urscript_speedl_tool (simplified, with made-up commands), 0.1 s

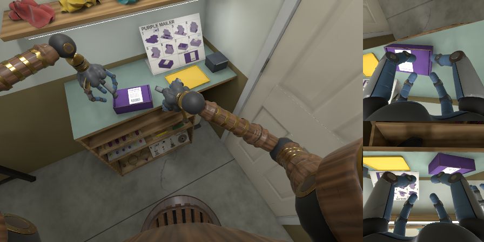R -65 612 550, -38 61 69, -83 -56 4, 60, tips 0 -40 179, 40 0 179, 0 40 179, -40 0 179. L -372 623 567, 20 98 8, -51 17 -84, 60, tips 0 40 179, 40 0 179, 0 -40 179, -40 0 179. Base. Head -7 57. Camera 1645, 0 84 54, 100 0 0

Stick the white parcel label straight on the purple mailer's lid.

right: speedl(in_tool([0.000, 0.000, 0.000, 0.00, 0.00, 0.00]), a=5)
right: rq_move(177)
right: set_thumb([0.000, 0.000, 0.000])
right: set_index([0.000, 0.000, 0.000])
right: set_middle([0.000, 0.000, 0.000])
right: set_ring([0.000, 0.000, 0.000])
left: speedl(in_tool([-0.115, 0.143, -0.088, 0.19, 0.33, -0.07]), a=5)
left: rq_move(176)
left: set_thumb([0.000, 0.000, 0.000])
left: set_index([0.000, 0.000, 0.000])
left: set_middle([0.000, 0.000, 0.000])
left: set_ring([0.000, 0.000, 0.000])
set_base([0.000, 0.000, 0.00])
set_head([0.00, 0.00])
